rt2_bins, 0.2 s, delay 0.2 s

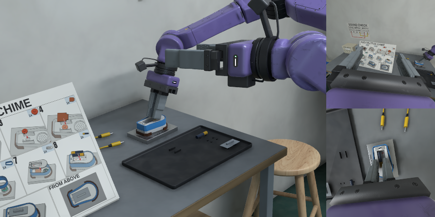R 648 -277 64, 23 31 -92, 80 -60 0, 15. L 472 325 426, 92 -39 -8, -40 -90 -17, 94. Base. Camera 375 1195 684, 15 -91 -37, -99 -15 -4

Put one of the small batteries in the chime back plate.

0 130 138 131 151 111 127 179 128 128 128 128 128 128 0 128 128 128
